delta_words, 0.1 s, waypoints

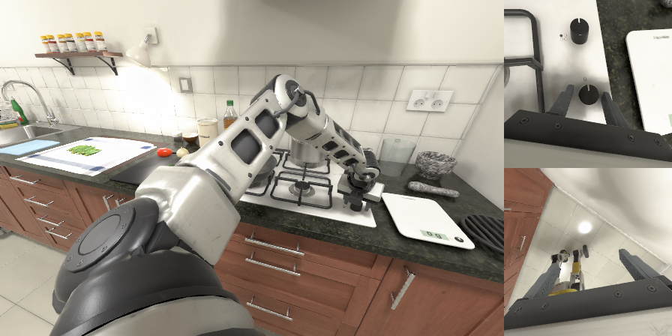R 450 139 -210, 0 100 0, 45 0 -89, 110. L 347 395 512, 32 86 39, 79 -2 -61, 52. Camera 424, 0 46 89, 100 0 0

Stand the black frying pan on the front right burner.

R right 0 L left 30 up 70 near 10 tipaway 0 open 3
